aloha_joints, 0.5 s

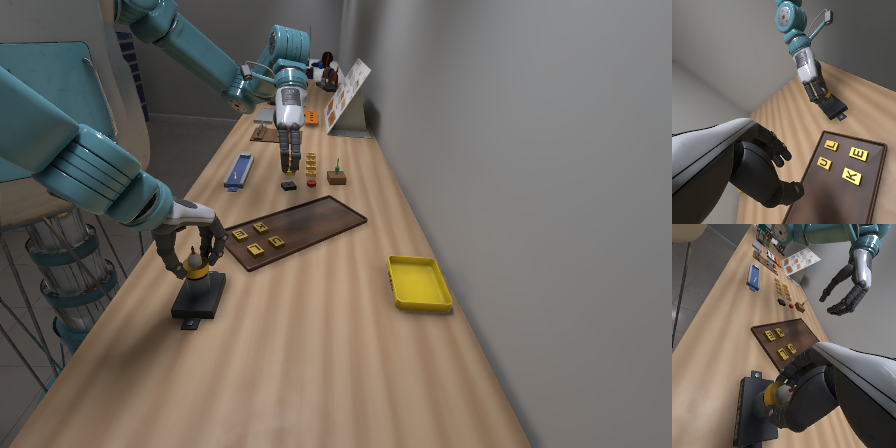R joints 110 8 -146 95 9 11 87, 425 -7 77, 0 0 -100, 7 100 0, 31, tips 16 23 124, 22 69 126, 4 70 125. L joints 26 44 -12 119 66 -85 -13, 429 243 170, 0 0 -100, -66 76 0, 33, tips 15 -22 125, 21 -70 125, 4 -71 125. Torso joints 387. Base. Camera 776 -279 423, -33 78 -53, 89 45 9
[0.452, 0.774, -0.208, 2.077, 1.153, -1.491, -0.234, 0.35, 0.015, -0.022, 0.125, 0.021, -0.070, 0.125, 0.004, -0.071, 0.125, 1.921, 0.140, -2.544, 1.649, 0.165, 0.187, 1.513, 0.32, 0.016, 0.023, 0.124, 0.022, 0.069, 0.126, 0.004, 0.070, 0.125, 0.387, 0.000, 0.000, 0.000]

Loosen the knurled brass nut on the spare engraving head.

[0.454, 0.775, -0.205, 2.077, 1.157, -1.494, -0.233, 0.34, 0.014, -0.022, 0.124, 0.021, -0.070, 0.126, 0.004, -0.070, 0.125, 1.794, 0.121, -2.402, 1.346, -0.222, 0.713, 1.399, 0.16, 0.016, 0.043, 0.119, 0.021, 0.055, 0.122, 0.004, 0.065, 0.124, 0.385, 0.000, 0.000, 0.000]
